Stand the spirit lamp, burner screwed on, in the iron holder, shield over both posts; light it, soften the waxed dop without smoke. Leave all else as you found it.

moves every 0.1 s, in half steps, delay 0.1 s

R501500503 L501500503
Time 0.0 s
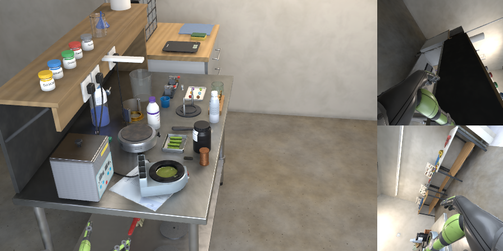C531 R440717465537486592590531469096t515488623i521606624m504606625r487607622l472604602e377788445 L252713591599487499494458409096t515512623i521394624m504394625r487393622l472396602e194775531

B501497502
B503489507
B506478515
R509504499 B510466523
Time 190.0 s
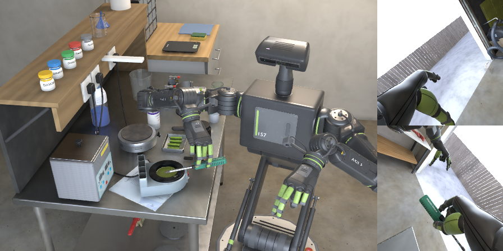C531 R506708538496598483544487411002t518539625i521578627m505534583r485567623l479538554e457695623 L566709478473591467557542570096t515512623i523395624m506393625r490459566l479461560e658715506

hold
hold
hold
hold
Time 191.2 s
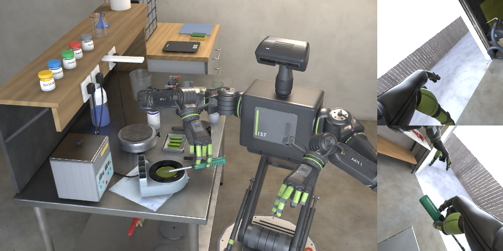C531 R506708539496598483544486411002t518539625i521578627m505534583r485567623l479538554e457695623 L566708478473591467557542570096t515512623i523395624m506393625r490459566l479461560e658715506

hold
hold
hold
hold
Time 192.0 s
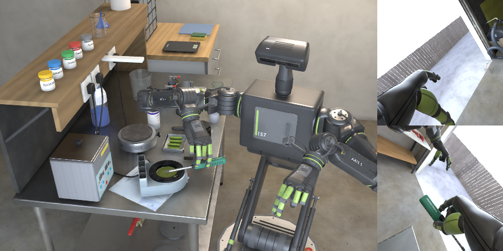C531 R506708539496598483544486411002t518539625i521578627m505534583r485567623l479538554e457695623 L566708478473591467557542570096t515512623i523395624m506393625r490459566l479461560e658715506

hold
B500500496
B500500491
B500500485
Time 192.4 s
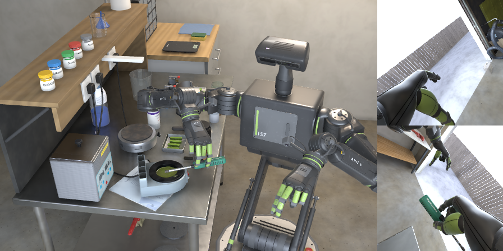C531 R506708539495598483543486411002t518539625i521578627m505534583r485567623l479538554e457695624 L565708478473591468558542570096t515512623i523395624m506393625r490459566l479461560e658715506

B500500479
B500500473
B500500467
B500500462
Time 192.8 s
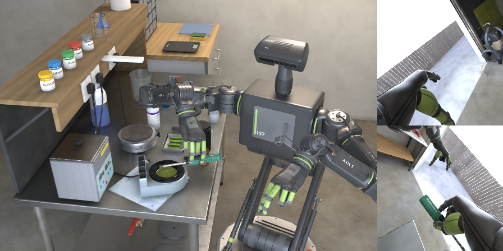C531 R500708546494598483535486408002t518539625i521578627m505534583r485567623l479538554e458695635 L554708481470591470563542565096t515512623i523395624m506393625r490459566l479461560e648715501

B500500457
B500500452
B500500447
B500500442
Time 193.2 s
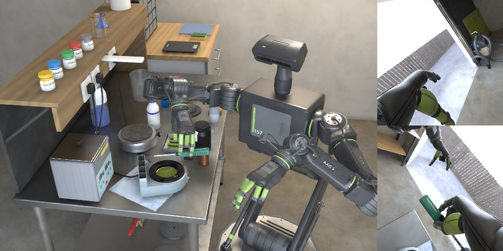C531 R491708559492598484522486403002t518539625i521578627m505534583r485567623l479538554e463695653 L535708487467591474572542555096t515512623i523395624m506393625r490459566l479461560e632715494

B500500437
B500500434
B500500431
B500500427
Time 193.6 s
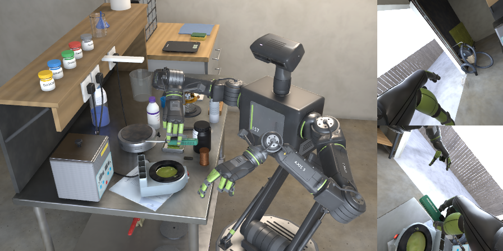C531 R482708580489598486503486401002t518539625i521578627m505534583r485567623l479538554e473695677 L511708500462591481581542540096t515512623i523395624m506393625r490459566l479461560e607715488

B500500424
B500500421
B500500418
B500500417
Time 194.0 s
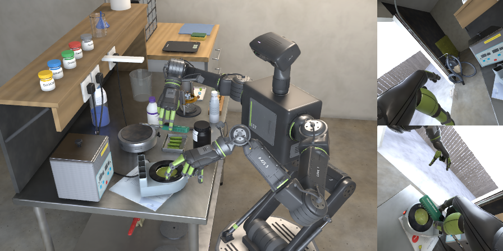C531 R478708602486598489483486402002t518539625i521578627m505534583r485567623l479538554e485695697 L490708518459591489588542523096t515512623i523395624m506393625r490459566l479461560e585715487

R502498501 B500500415
B500500414
B500500413
B500500412
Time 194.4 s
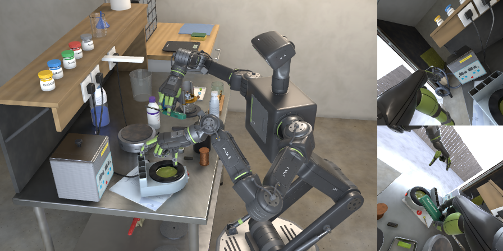C531 R478708631484598492459486410002t518539625i521578627m505534583r485567623l479538554e509695720 L469708547458591500591542500096t515512623i523395624m506393625r490459566l479461560e553715492

B500500412
B500500414
B500500414
B500500415
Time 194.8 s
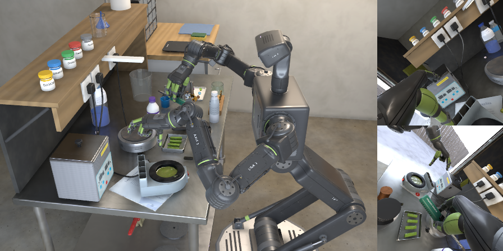C531 R486708659482598497437486424002t518539625i521578627m505534583r485567623l479538554e539695737 L455708580459591511588542477096t515512623i523395624m506393625r490459566l479461560e523715505

B500500417
B500500420
B500500421
B500500424
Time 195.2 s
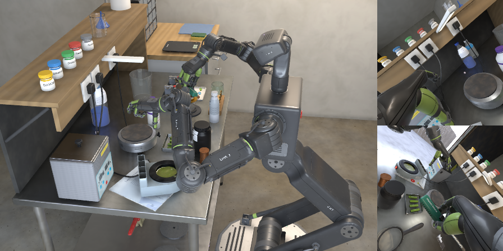C531 R502708685482598502418486444002t518539625i521578627m505534583r485567623l479538554e579695747 L451708618464591522578542454096t515512623i523395624m506393625r490459566l479461560e493715531

B500500428
B500500432
B500500435
B500500439
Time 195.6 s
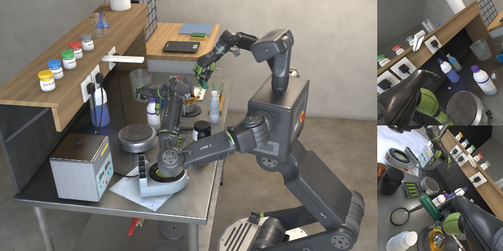C531 R517708700483598505410486460002t518539625i521578627m505534583r485567623l479538554e600695747 L454708643468591528568542440096t515512623i523395624m506393625r490459566l479461560e481715547

B500500444
B500500449
B500500453
B500500458
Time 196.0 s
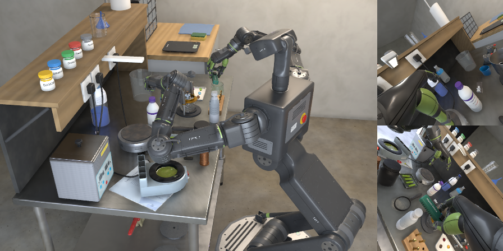C531 R532708711484598508404486475002t518539625i521578627m505534583r485567623l479538554e622695743 L461708665473591533557542430096t515512623i523395624m506393625r490459566l479461560e471715567

B500500463
B500500469
B500500475
B500500480
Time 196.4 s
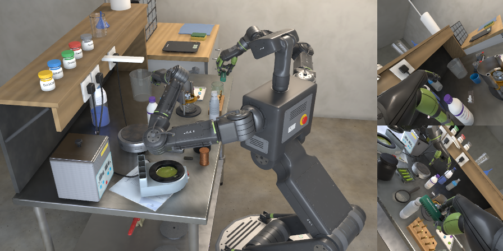C531 R542708717485598509402486485002t518539625i521578627m505534583r485567623l479538554e637695738 L467708678477591535550542424096t515512623i523395624m506393625r490459566l479461560e466715580

B500500486
B500500492
hold
hold
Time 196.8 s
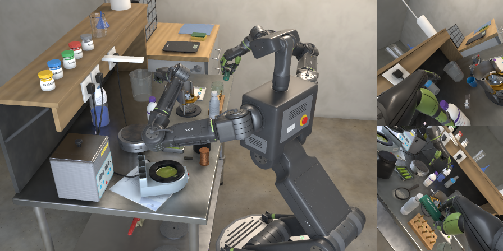C531 R546708718485598510402486489002t518539625i521578627m505534583r485567623l479538554e642695736 L469708683478591536547542422096t515512623i523395624m506393625r490459566l479461560e465715586

hold
hold
hold
hold
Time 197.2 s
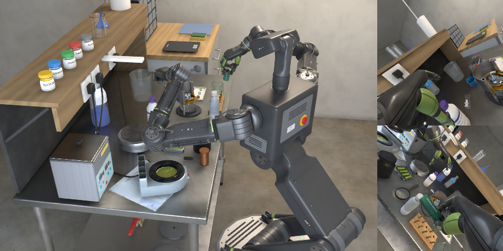C531 R546708718485598510402486489002t518539625i521578627m505534583r485567623l479538554e642695736 L469708683478591536547542423096t515512623i523395624m506393625r490459566l479461560e465715586

hold
hold
hold
hold
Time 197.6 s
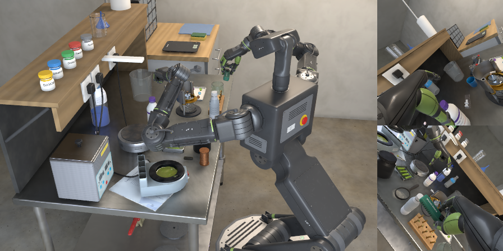C531 R546708718485598510402486489002t518539625i521578627m505534583r485567623l479538554e642695736 L469708682478591536547542423096t515512623i523395624m506393625r490459566l479461560e465715586

hold
hold
hold
hold
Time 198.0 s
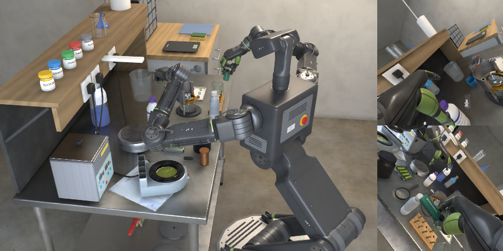C531 R546708718485598510402486489002t518539625i521578627m505534583r485567623l479538554e642695736 L469708682478591536547542423096t515512623i523395624m506393625r490459566l479461560e465715586

hold
hold
hold
hold
